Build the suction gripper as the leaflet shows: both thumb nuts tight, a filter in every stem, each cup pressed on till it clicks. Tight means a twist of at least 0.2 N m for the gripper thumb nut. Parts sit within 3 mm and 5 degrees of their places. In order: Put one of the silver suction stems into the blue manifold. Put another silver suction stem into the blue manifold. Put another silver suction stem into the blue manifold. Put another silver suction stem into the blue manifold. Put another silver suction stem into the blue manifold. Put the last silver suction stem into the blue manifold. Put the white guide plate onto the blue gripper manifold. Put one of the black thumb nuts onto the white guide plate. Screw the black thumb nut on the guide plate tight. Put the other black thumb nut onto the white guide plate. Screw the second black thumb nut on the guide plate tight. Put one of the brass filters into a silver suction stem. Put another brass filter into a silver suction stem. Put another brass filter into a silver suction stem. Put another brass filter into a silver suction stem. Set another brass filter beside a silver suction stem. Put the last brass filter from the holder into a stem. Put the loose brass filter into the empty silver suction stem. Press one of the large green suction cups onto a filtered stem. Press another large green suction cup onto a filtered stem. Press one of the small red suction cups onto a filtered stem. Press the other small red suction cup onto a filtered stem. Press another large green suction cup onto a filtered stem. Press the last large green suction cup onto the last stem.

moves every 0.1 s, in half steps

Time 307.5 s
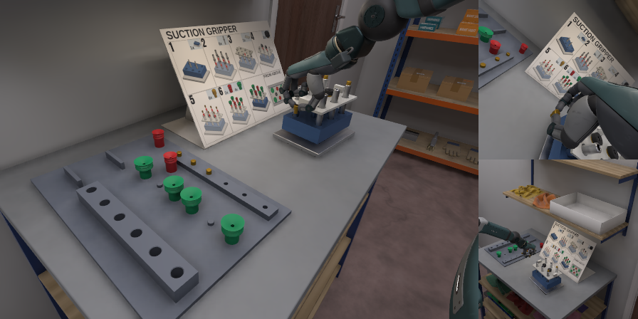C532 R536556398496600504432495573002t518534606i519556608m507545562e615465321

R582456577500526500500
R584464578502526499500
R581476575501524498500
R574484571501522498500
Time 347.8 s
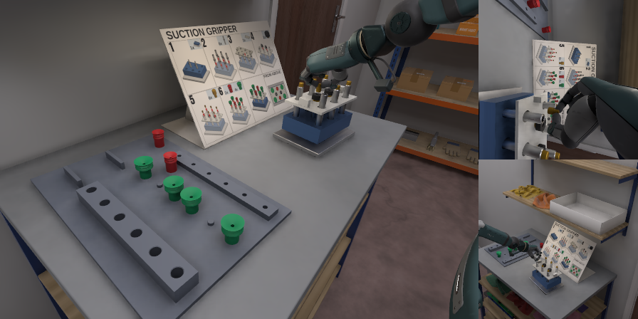C532 R548550415510577563403493524000t518535606i519553608m506545565e618465317

R458528462476510519500t501504498m500500499
R463532463474514520500i501496498
R468534467472516518500m500500499
R473532470472518518500t500505498m500500499
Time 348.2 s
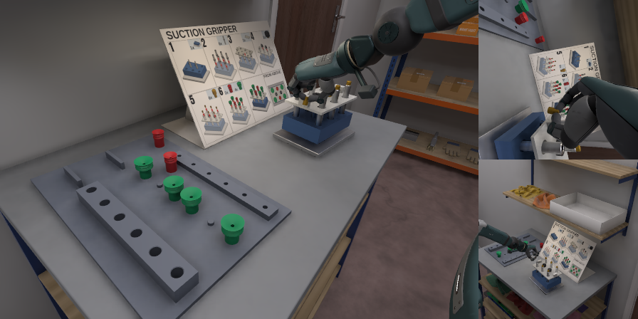C532 R541557407505588548407486535000t518535606i519553608m506545564e616465320

R476530473472520518500
R478532475473520516500
R481532478473520516500
R481530478473522516500
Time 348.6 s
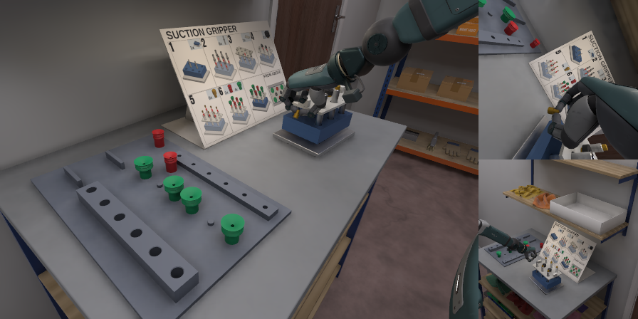C532 R536564402499596530415484551000t517535606i519553608m506545563e612465323

R481530478473522516500
R479530477473522516500
R479532477473522516500
R477534475473522514500
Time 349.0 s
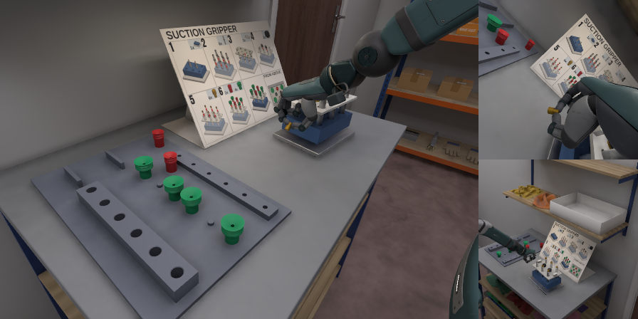C532 R533569397493599514425486565000t517535606i519553608m506545563e609466326

R474536472473522514500
R471538469473522514500
R469542463474518511500
R469544463478516510500
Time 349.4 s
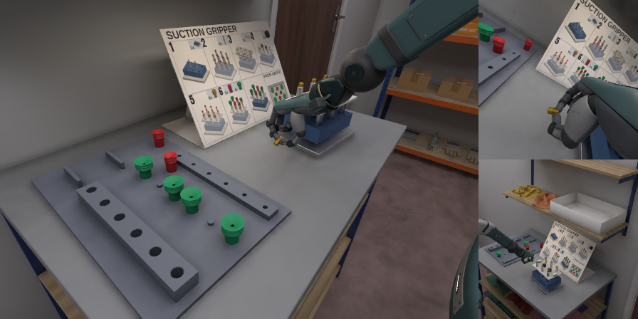C532 R526578390484599495439494579000t517535606i519553608m506545563e603468330

R472542466482512509500
R478538473487508506500
R484530481493504504500
R491522490497502503500
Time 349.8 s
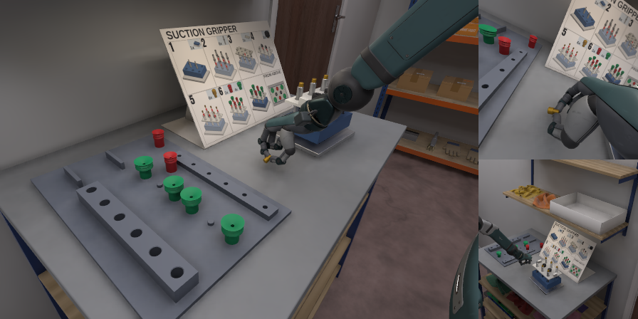C532 R521586384479597487445499583000t517535606i519553608m506545563e597470333

R496516495
R499510496498500501500
R499512498
R500512500
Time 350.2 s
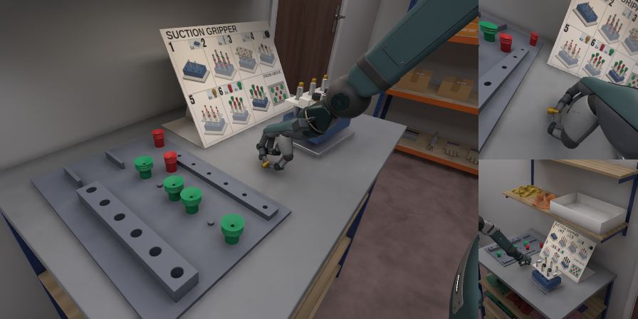C532 R521588383478597486446500584000t517535606i519553608m506545563e595471334

R500508500
R500502500
hold
hold
R500502500t500502499i500498499
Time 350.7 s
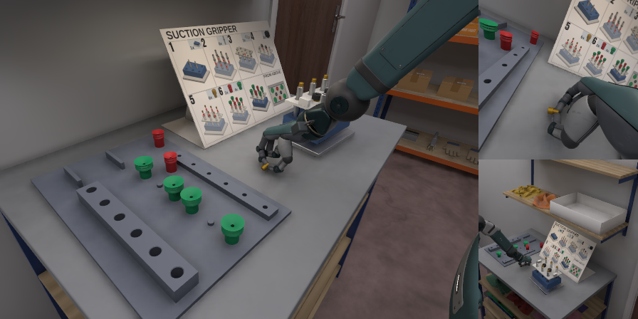C532 R521590383478597486445500584000t517535606i519553608m506545563e594471335

Rt500499500i500499500
Rt500498500i500502500
Rt500496500i500504500
R501494502t500492501i499511499m500499503
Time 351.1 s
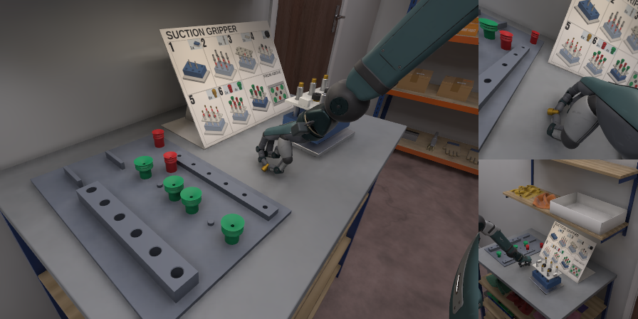C532 R521590383478597486445500584002t517533606i519555608m506545563e594471335

R500490500499498498500i499510500m500500506
R496486495503492495500t500499500i499507500m500500506
R491484490506486492500m500500506
R489486489508482492500m500499505
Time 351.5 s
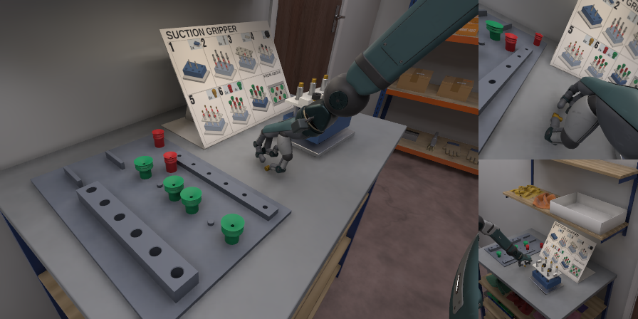C532 R520588382482597486441500581011t517529607i518565608m506544569e595471333

R490492488508482492500m500499504
R494496493505488495500m500500503
R497498497
Rm500500501
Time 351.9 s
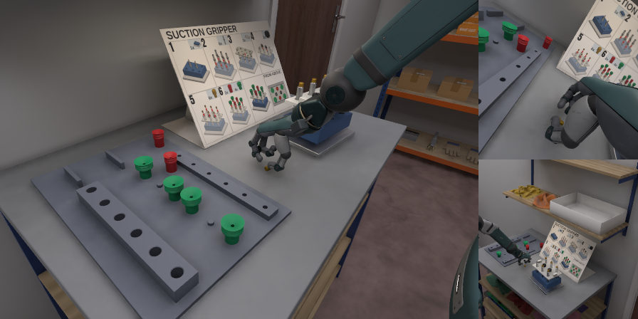C532 R519587381487598489434500575010t517530606i518565608m506544574e596470333

hold
R500500500
R508506508500502500500
R514514513500504500500
R511518511500504500500
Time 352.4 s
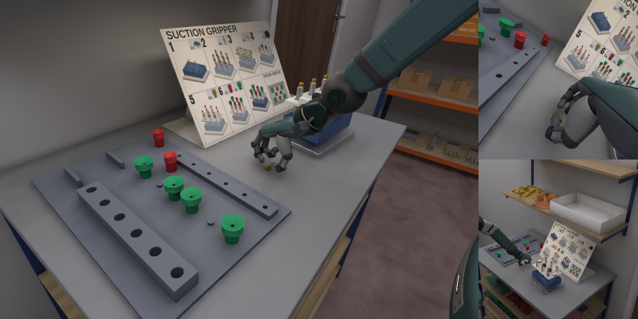C532 R520588382487598489436500577010t517530606i518565608m506543574e595471333

R505516505
R502514501
R501510502
R501508502
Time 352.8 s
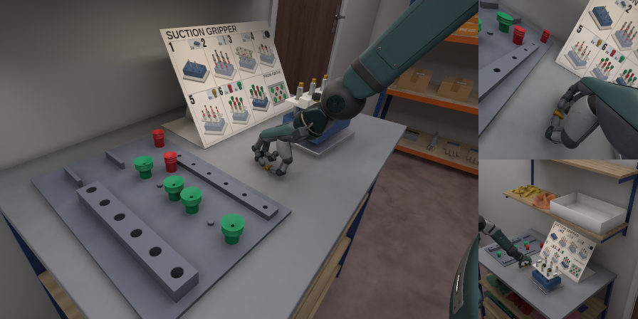C532 R521591383487598489436500577010t517530606i518565608m506543574e594472335

R500506500
hold
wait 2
Rt500505500i500495500
hold
